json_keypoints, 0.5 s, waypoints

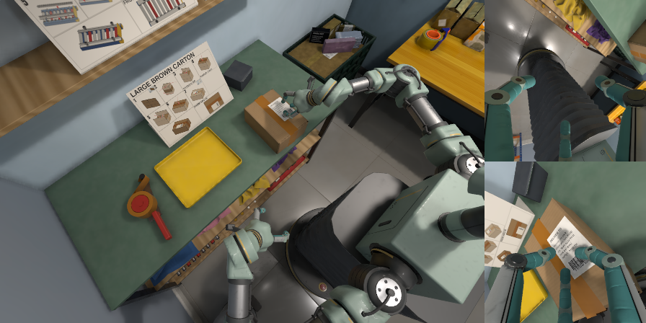R 635 -139 971, 61 8 -79, -79 -7 -61, 36, tips 0 -26 147, 22 13 147, -22 13 147. L 333 291 984, 0 -47 -88, 86 -44 24, 104, tips 0 60 147, 52 -30 147, -52 -30 147. Base. Camera 291 396 1782, 33 -24 -91, -68 -73 -5
{"right": {"points": [562.1, -147.9, 1066.0, 656.9, -136.9, 988.0, 613.0, -140.7, 954.0], "thumb": [0.0, -25.7, 146.8], "index": [22.4, 13.0, 146.6], "middle": [-22.3, 13.2, 147.0]}, "left": {"points": [332.8, 347.5, 1090.1, 386.2, 263.8, 998.6, 279.3, 318.8, 969.5], "thumb": [0.0, 59.6, 146.7], "index": [51.8, -29.9, 146.8], "middle": [-51.9, -30.0, 146.5]}, "base": [0.0, 0.0, 0.000]}

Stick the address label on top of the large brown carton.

{"right": {"points": [629.7, -149.5, 1042.5, 725.2, -140.1, 965.3, 681.3, -144.2, 930.8], "index": [22.5, 12.6, 146.5], "middle": [-22.4, 13.3, 147.0]}, "left": {"points": [332.5, 346.8, 1090.5, 385.9, 263.2, 998.9, 278.8, 318.2, 970.0], "index": [51.6, -29.5, 146.7], "middle": [-52.0, -30.2, 146.7]}}
